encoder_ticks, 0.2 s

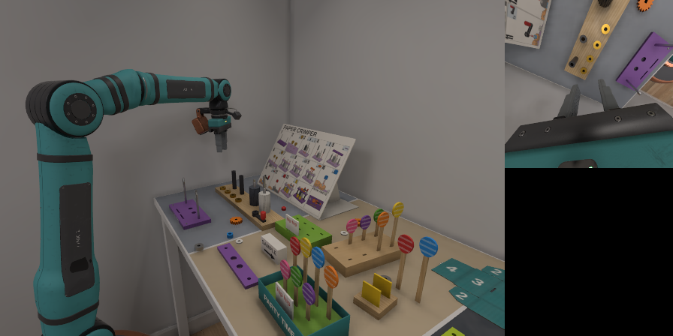R joints -10 5 88 0 86 -101, 706 114 1008, 0 -1 -100, -93 -37 0, 35. Base. Camera -48 -721 1281, 71 63 -31, 66 -75 -4
1933,2110,3055,2045,3025,894,35,0,0,2048

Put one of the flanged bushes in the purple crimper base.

1916,2128,3091,2044,2971,837,35,0,0,2048
